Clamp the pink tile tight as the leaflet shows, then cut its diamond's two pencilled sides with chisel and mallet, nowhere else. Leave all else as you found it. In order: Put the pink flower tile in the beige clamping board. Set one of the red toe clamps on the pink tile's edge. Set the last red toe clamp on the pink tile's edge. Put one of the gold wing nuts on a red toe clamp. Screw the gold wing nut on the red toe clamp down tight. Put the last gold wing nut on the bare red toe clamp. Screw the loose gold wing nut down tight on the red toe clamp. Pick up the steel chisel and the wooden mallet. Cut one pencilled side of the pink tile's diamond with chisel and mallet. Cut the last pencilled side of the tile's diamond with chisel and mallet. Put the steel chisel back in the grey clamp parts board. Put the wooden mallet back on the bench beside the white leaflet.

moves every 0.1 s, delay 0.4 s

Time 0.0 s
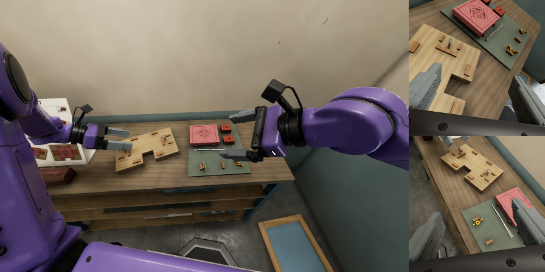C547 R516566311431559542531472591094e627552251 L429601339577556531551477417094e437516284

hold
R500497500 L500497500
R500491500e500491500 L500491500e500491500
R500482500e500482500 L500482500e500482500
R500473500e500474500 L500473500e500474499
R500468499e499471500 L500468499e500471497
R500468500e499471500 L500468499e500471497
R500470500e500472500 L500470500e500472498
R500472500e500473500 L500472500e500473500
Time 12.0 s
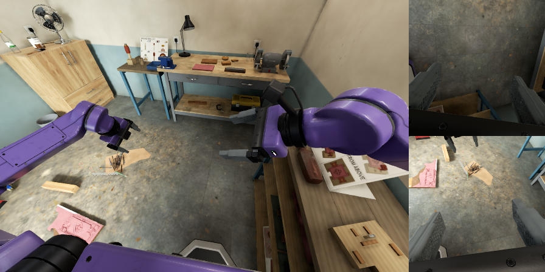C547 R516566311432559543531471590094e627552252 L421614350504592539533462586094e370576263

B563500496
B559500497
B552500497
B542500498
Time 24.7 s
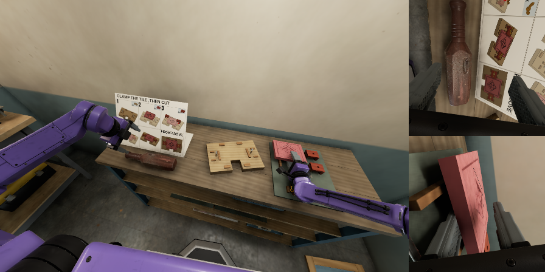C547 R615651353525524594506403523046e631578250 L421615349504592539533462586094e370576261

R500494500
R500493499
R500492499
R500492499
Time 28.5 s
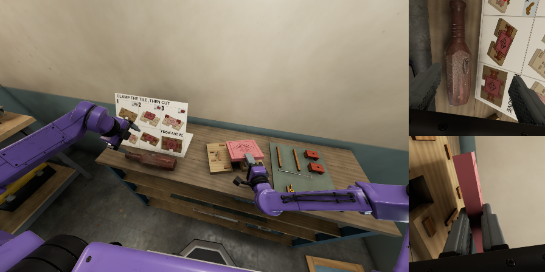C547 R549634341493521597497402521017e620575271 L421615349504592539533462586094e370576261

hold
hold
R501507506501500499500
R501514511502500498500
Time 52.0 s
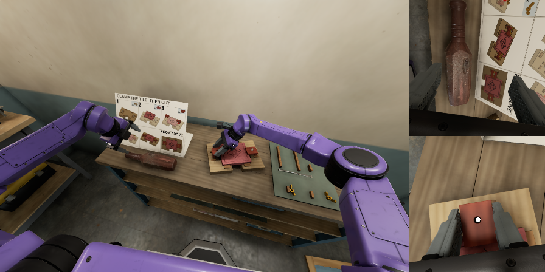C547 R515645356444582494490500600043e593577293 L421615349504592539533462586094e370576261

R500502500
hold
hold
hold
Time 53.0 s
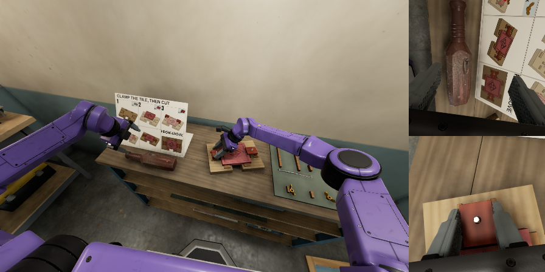C547 R515649356444582494490500600043e592580293 L421615349504592539533462586094e370576261

R507461495499504499500
R516457490498509497496
R526466485496514496500
R534480481494519494495
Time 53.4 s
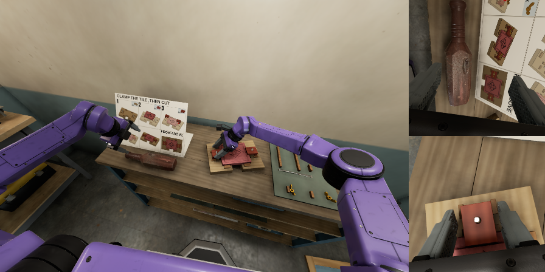C547 R515646356444582494490500600057e592579293 L421615349504592539533462586094e370576261

R539492478493522494500
R541498477493523493495
R542500477493523493500
R542500476493523493496
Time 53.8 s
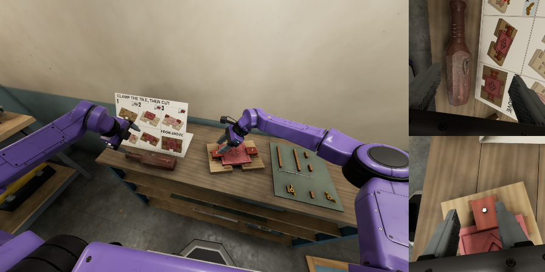C547 R521634353446584498501502600045e599571290 L421615349504592539533462586094e370576261

R542501476493523493500
R542501476493523493496
R542502476493523493500
R542503476493524493500
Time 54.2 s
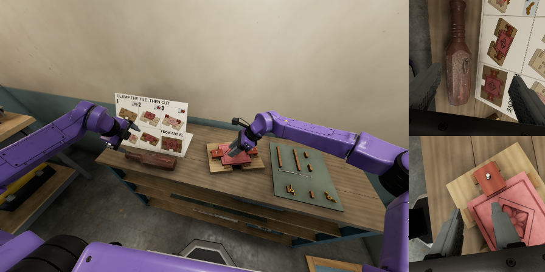C547 R534632346452588505527509596036e610565281 L421615349504592539533462586094e370576261

R542503476493524493500
R543504476493524493496
R543505476493523493500
R543506475492523492500
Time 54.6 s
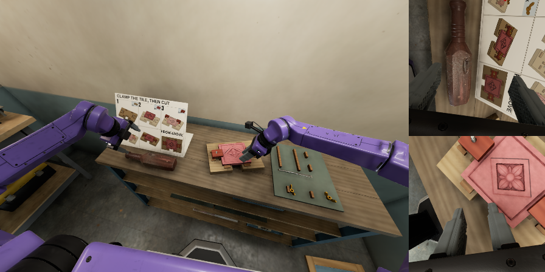C547 R547633338461592510551512585032e618561271 L421615349504592539533462586094e370576261

R542506475492523492500
R542507475492524492500
R543508475493524493500
R543509474493524493500
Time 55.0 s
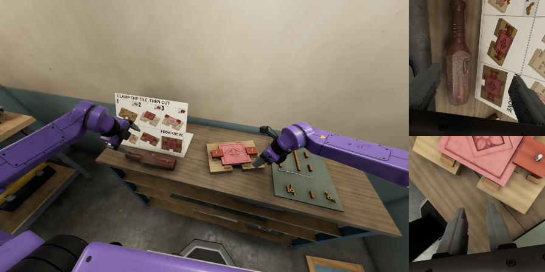C547 R561634331471595512572514568028e625560260 L421615349504592539533462586094e370576261

R543509474493524493500
R543509474493523492500
R543509474493524492500
R542510474492524492500
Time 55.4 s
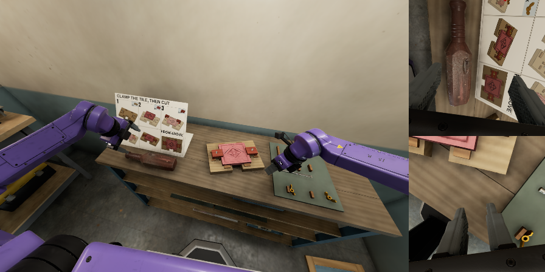C547 R574636323481598511589512545028e629561250 L421615349504592539533462586094e370576261

R542514475492524492500
R541519477493522493500
R533526485494517494500
R523530493496512496500
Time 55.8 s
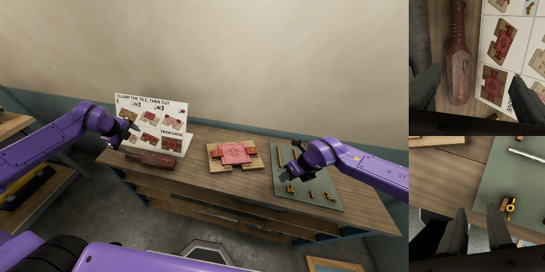C547 R588638314491599508598507520028e633565240 L421615349504592539533462586094e370576261

R512525498
hold
hold
hold
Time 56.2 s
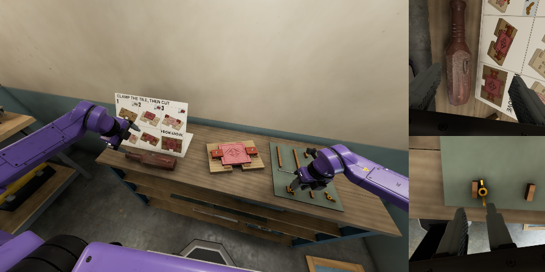C547 R599645308499600502600501496028e634570233 L421615349504592539533462586094e370576261

hold
hold
R500509505500500500497
R500518509500500500492
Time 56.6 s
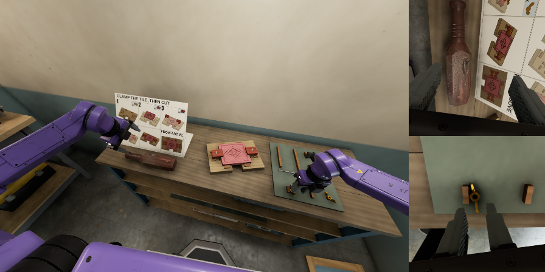C547 R602650308500600500600500493028e634570234 L421615349504592539533462586094e370576261

R500523509
R500523507
R500516503
hold
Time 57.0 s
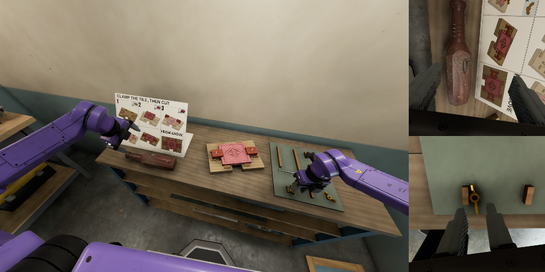C547 R602651308500600500600500493028e634570235 L421615349504592539533462586094e370576261

hold
R500501500500500500480
hold
hold
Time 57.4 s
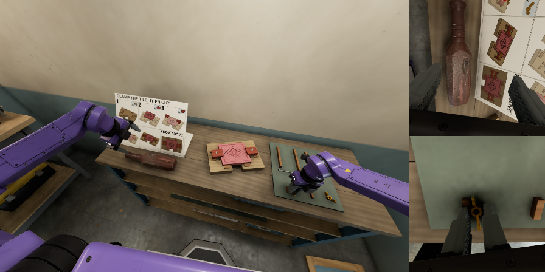C547 R602658310500600500600500493020e633568240 L421615349504592539533462586094e370576261

hold
R499487502
R497474506
R489462515
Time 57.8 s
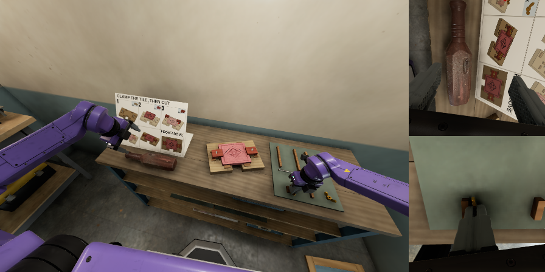C547 R602658310500600500600500492003e633568241 L421615349504592539533462586094e370576261

R481458525
R473460536500499500500
R468465544500498500500
R465471549
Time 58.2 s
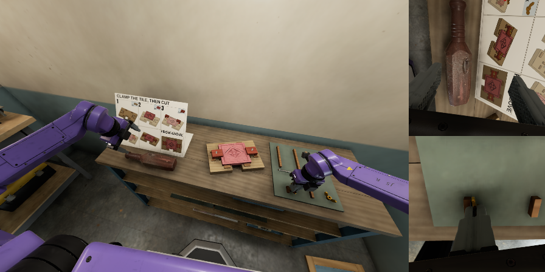C547 R601653311500600500600500492003e633568240 L421615349504592539533462586094e369576261

R463476550500498501500
R462480551500498501500
R461484552501498501500
R461489553501498500500
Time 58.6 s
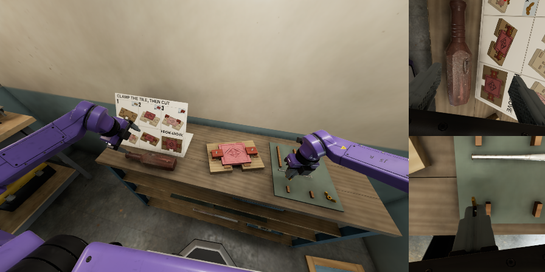C547 R593641323501600500600499494003e629561250 L421615349504592539533462586094e370576261

R461493554501498500500
R462498553501498500500
R465503549501498500500
R473512538
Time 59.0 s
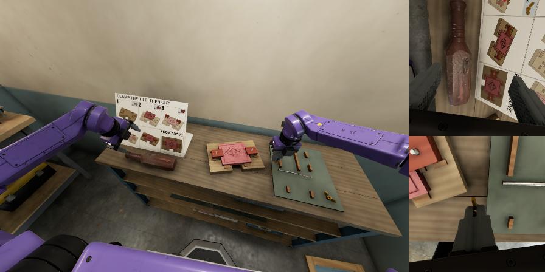C547 R581635340500600499600500496003e619555267 L421615349504592539533462586094e370576261

R482518526
R491516514
R497510506
hold
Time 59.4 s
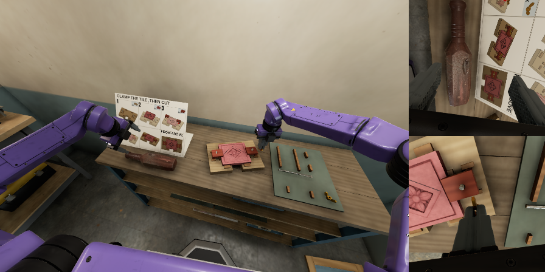C547 R569634356501600499600499498003e605556282 L421615349504592539533462586094e370576261

hold
hold
R500504499500499501500
R499508498
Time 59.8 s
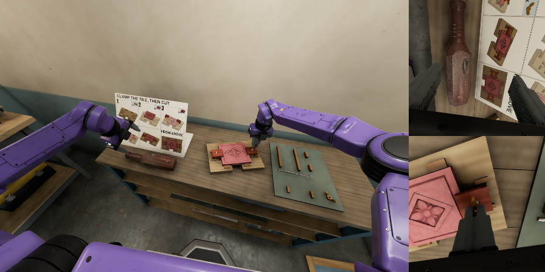C547 R566639361501600500600499498003e598560288 L421615349504592539533462586094e370576261

R500510498
R500510499
R500510499
R500509500500503500500
R500506500500519500500
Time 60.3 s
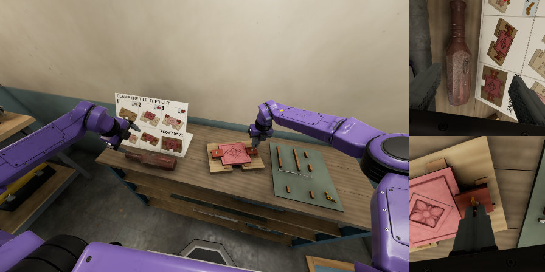C547 R566640361500600500600500499003e599561288 L421615349504592539533462586094e370576261

R500503500500538500500
R500501500500553500500
R500501500500556500500
R500501500500542500500
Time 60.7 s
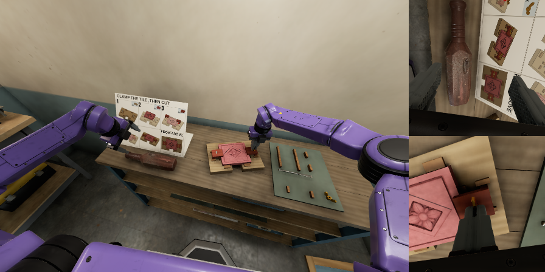C547 R565643361500600500600500498003e599562288 L421615349504592539533462586094e370576261

R500501500500524500500
hold
hold
hold
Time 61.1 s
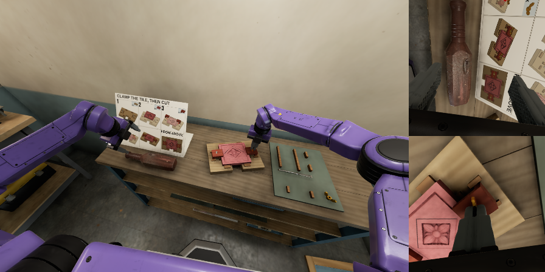C547 R565644361500600500588500452003e599563288 L421615349504592539533462586094e370576261

hold
R501501500500500500529
R500502501500500500540
R496504504500500500540
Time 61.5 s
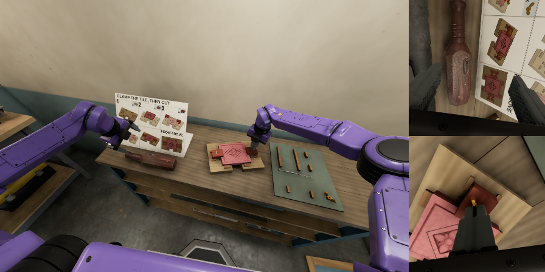C547 R565644361500600500576500435003e599563288 L421615349504592539533462586094e370576261

R491506506500500500540
R484506500500500500540
R480503493500500500519
R475500492
R473499498
R475499510
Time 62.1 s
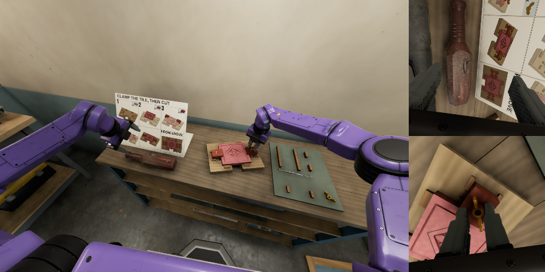C547 R564644362500600500576500435039e597564289 L421615350504592539533462586094e370576262

R481500520
R492500527
R504500529
R515500528
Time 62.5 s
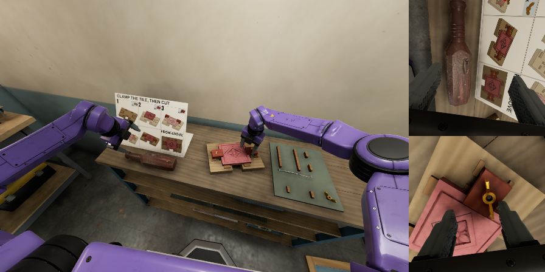C547 R557645360500600500576500435058e595563291 L421615349504592539533462586094e370576261

R522500524
R527500515
R530501504
R527501490
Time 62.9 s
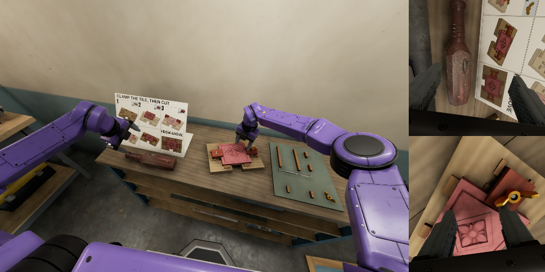C547 R553645367500600499576500435058e587566294 L421615349504592539533462586094e370576261

R521500480
R508500473
R495500470
R484500471
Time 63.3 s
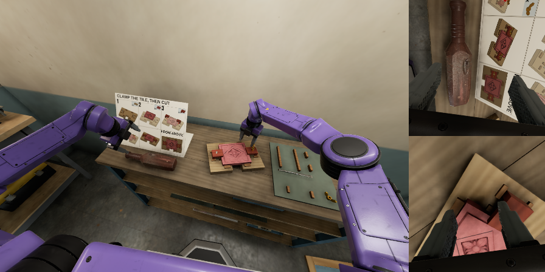C547 R560645373499600500576500435057e586569295 L421615349504592539533462586094e370576261

R478500474
R473500484
R471499496
R474500511
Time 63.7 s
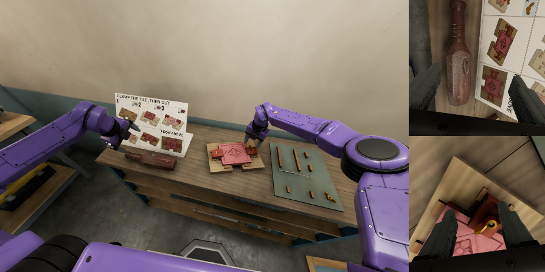C547 R565645367499600501576501435057e595566291 L421615349504592539533462586094e370576261

R480500520
R492500526
R504500528
R516500528
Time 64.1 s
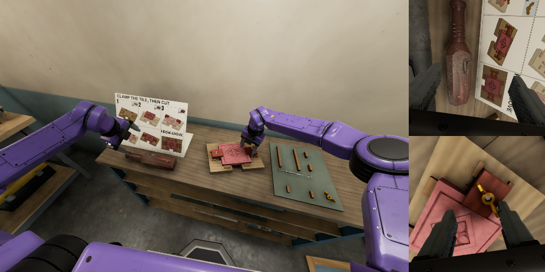C547 R557645360500600500576500435058e595564290 L421615349504592539533462586094e370576261

R522500525
R528500515
R529501503
R526501489
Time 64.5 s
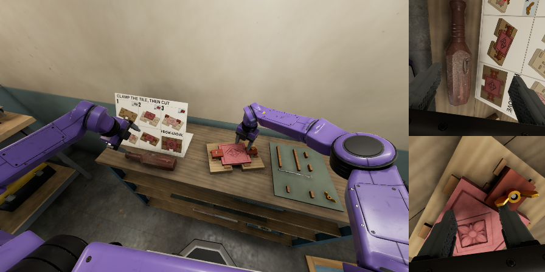C547 R553645367500600499576500435058e587567294 L421615349504592539533462586094e370576261

R520500480
R509500474
R496500471
R485500471
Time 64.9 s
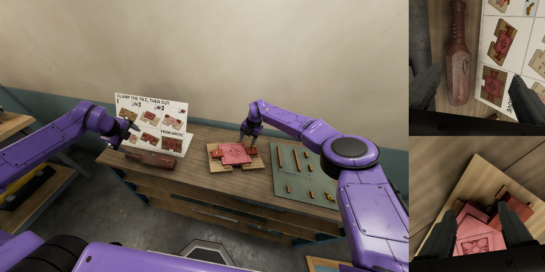C547 R561646372499600500576500435057e586569295 L421615349504592539533462586094e370576261

R478500474
R473500484
R471499494
R478500501
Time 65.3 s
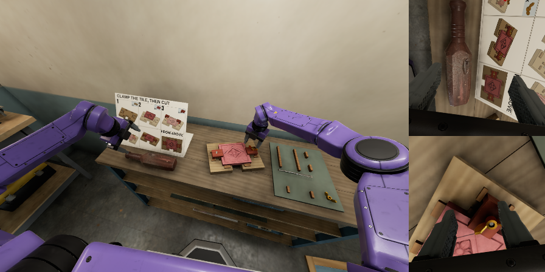C547 R565646366500600501576501435057e594566291 L421615349504592539533462586094e370576261

hold
hold
R498500500
hold
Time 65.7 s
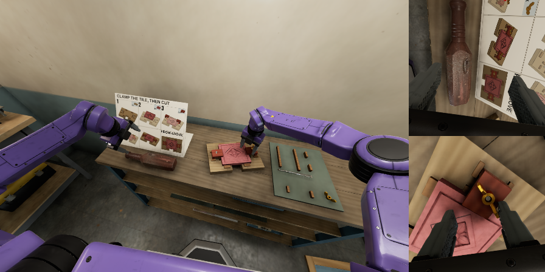C547 R558646360500600501576500435058e596564290 L421615349504592539533462586094e370576261

hold
R495500510
R492500519
R498500526
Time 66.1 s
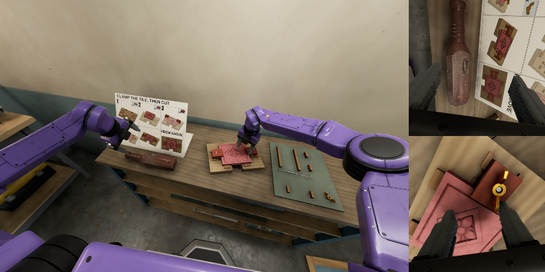C547 R554646360500600500576500435058e594564291 L421615349504592539533462586094e370576261

R507500528
R516500527
R522500524
R527500515
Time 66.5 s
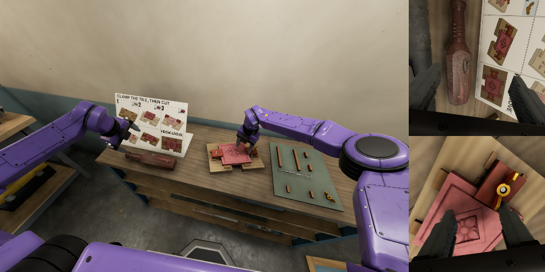C547 R553646363500600500576500435058e591565293 L421615350504592539533462586094e369576262

R529501504
R526501490
R520500480
R508500473
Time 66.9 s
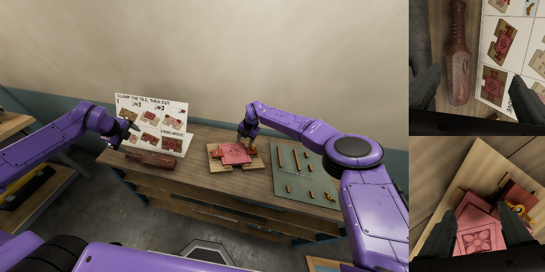C547 R556646371499600500576500435057e585569296 L421615349504592539533462586094e370576261

R496500471
R485500471
R478500474
R473499484
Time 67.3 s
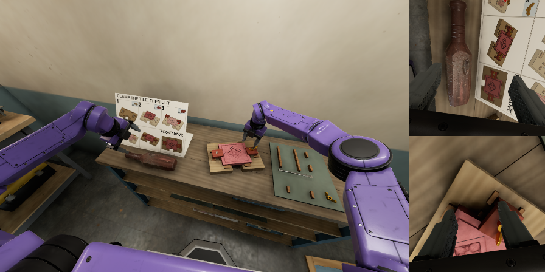C547 R564646370499600500576501435057e590568293 L421615349504592539533462586094e370576261

R470499496
R474500510
R480501520
R492501526
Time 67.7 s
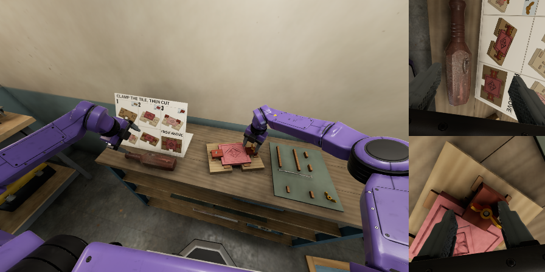C547 R562646362500600500576501435058e596565290 L421615349504592539533462586094e369576261

R504500529
R515500528
R522500525
R527500515
